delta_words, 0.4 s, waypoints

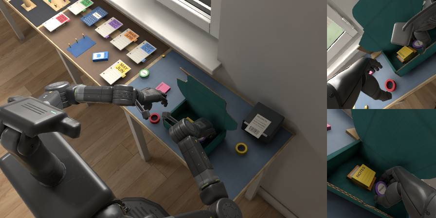R 39 1163 598, 0 100 -1, 72 1 70, 40, tips 15 16 124, 21 71 125, 4 72 125, -12 66 122, -27 67 110. L -134 1101 689, 0 100 0, -77 0 -64, 78, tips 15 0 125, 21 -94 126, 4 -93 126, -12 -94 122, -28 -95 107. Base. Camera 2007, -8 84 53, 100 9 0

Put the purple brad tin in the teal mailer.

R right 0 close 15t500509499i499497500m500496499r500501500l500500500 L left 10 down 18 away 3 ccw 4 open 1t499500500i500500500m500500500r500501500l500500500 B500500500
